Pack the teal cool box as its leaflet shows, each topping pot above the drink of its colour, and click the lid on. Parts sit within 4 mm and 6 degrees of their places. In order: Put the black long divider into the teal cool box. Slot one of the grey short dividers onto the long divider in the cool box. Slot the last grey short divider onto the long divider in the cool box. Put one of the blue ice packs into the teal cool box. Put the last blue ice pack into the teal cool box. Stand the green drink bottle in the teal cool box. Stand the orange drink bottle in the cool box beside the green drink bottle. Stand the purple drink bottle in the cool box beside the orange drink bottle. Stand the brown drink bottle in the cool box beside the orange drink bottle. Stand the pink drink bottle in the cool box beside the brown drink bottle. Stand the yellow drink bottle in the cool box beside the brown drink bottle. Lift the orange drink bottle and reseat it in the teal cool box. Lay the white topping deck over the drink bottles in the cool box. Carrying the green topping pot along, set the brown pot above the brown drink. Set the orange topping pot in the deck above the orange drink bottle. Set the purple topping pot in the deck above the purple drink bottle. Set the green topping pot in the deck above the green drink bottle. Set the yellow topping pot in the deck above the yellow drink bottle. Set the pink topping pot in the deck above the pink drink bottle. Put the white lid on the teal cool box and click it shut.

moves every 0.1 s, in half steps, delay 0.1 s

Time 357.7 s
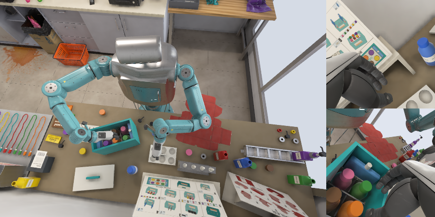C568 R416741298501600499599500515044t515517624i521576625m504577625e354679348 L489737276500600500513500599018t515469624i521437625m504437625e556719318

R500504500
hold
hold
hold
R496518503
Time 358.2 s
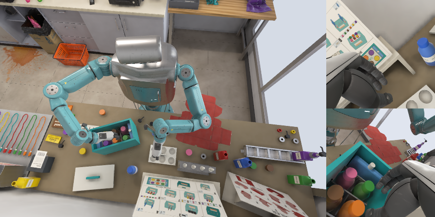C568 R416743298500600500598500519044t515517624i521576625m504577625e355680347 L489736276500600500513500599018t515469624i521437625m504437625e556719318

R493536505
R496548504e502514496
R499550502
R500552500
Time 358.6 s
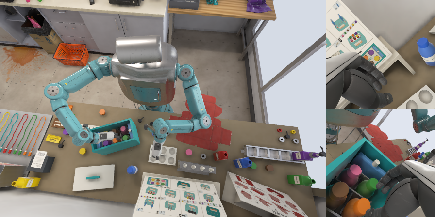C568 R415749298500600500598500519044t515517624i521576625m504577625e355682347 L489736276500600500513500599018t515469624i521437625m504437625e556719318

R500552500
R498548499
R500540500
R500524500
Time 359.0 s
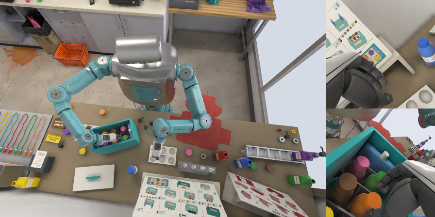C568 R415760298500600500598500519044t515517624i521576625m504577625e356687346 L489736276500600500513500599018t515469624i521437625m504437625e556719318

hold
hold
hold
R502500501
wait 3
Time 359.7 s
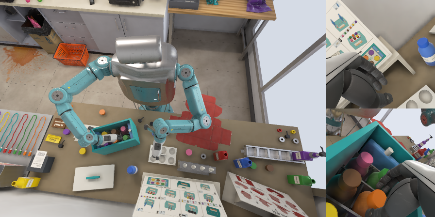C568 R415763299500600500598500519044t515517624i521576625m504577625e356689345 L489736276500600500513500599018t515469624i521437625m504437625e556719318

Rt500505500i500495500m500495500
hold
Rt500505500i500495500m500495500
Rt500504500i500495500m500495500
Rt500499500i500495500m500495500
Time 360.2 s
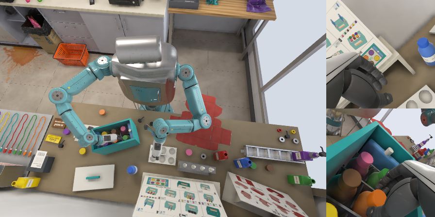C568 R415763299500600500598500519035t515521624i521571625m504572625e356689345 L489736276500600500513500599018t515469624i521437625m504437625e556719318

Ri500495500m500495500
Rt501506499i500497499m500499499
Rt502518496i500493498m500498499
Rt503527493i499487496m500495498
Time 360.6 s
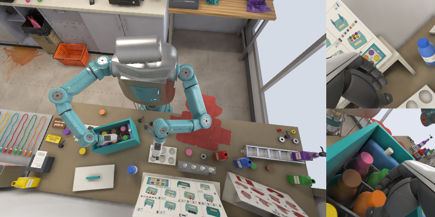C568 R415763299500600500598500519032t515520624i521567626m504568625e356689345 L489736276500600500513500599018t515469624i521437625m504437625e556719318

Rt502527492i499484495m500492497
R503494499i499483494m500491497
R505484498
R506468496
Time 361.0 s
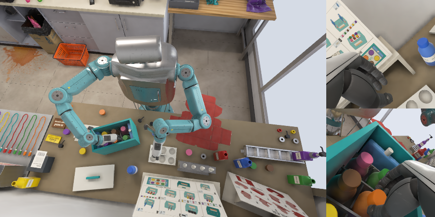C568 R415762298500600500598500519029t515524624i521567625m504569625e356689345 L489736276500600500513500599018t515469624i521437625m504437625e556719318

R504456497i499483495m501491497e500472500
R501442498
R502430501
R500422500
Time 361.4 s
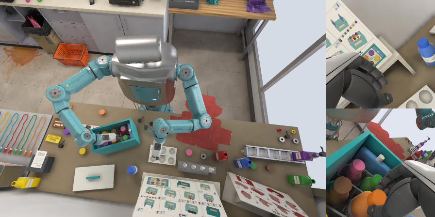C568 R416754298500600500598500519029t515524624i521567625m504569625e356684346 L489736276500600500513500599018t515469624i521437625m504437625e557719318

R500420500
R500420500e499462506
R500422500
R501420503
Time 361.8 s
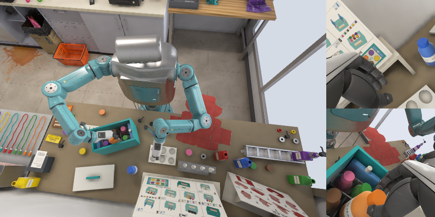C568 R416736298500600500598500519029t515524624i521567625m504569625e354677348 L489736276500600500513500599018t515469624i521437625m504437625e557719318

R500416504
R499412506
R497416505e503466508
R497428505e506464505
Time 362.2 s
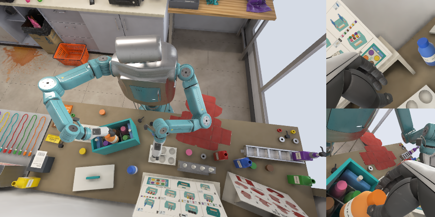C568 R416719299500600500598500519029t515524624i521567625m504569625e354671350 L489737276500600500513500599018t515469624i521437625m504437625e557719318

R500446504
R501468503
R499486502
R500496500
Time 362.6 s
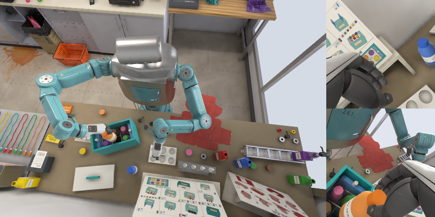C568 R416709300500600500598500519029t515524624i521567625m504569625e355666351 L489736276500600500513500599018t515469624i521437625m504437625e556719318

hold
hold
R500524500
R501550498
